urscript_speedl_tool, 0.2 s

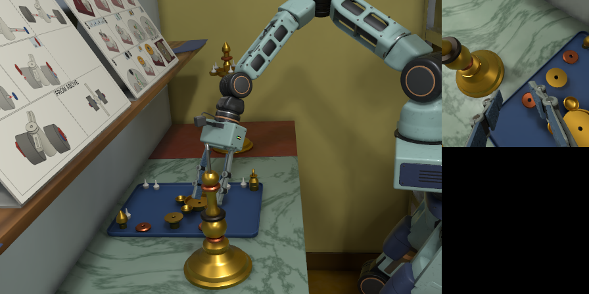R -69 515 1035, -31 86 -40, -80 -1 60, 53. Base. Camera 630, -3 36 93, 100 7 0

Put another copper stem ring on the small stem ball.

speedl(in_tool([-0.099, 0.077, 0.105, 0.05, 0.01, -0.03]), a=5)
rq_move(157)
set_base([0.000, 0.000, 0.00])
